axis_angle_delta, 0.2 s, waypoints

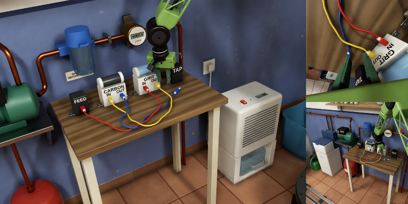R 850 -85 796, -2 -19 -98, 99 -13 0, 31. Base. Camera 655 1082 1407, 18 -84 -51, -98 -17 -8

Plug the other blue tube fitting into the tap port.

position: -3.3 -1.9 -1.5; rotation: -0.04 0.04 -1.00 9.0
base: 0.0 0.0 0.0
